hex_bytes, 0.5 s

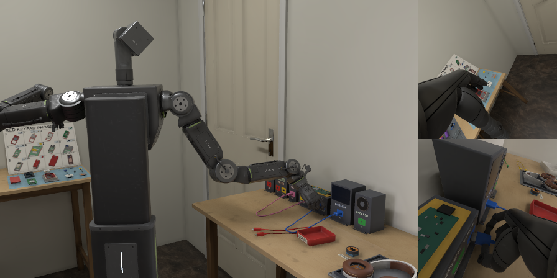R 437 594 1550, 34 90 28, 42 13 -90, 7, tips 13 25 91, 20 52 92, 6 38 52, -8 36 47, -18 35 43. L -723 279 1848, 0 100 0, -2 0 -100, 81, tips 13 10 103, 18 -89 104, 3 -90 105, -11 -90 102, -24 -88 86. Base. Camera 623, 0 18 98, 100 2 0

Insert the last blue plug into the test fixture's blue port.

81180C823800800800FFF82B88E7868257897898008008008008008008008008007FC803801800800800000800800800800800800800800800800800800800800800800800800
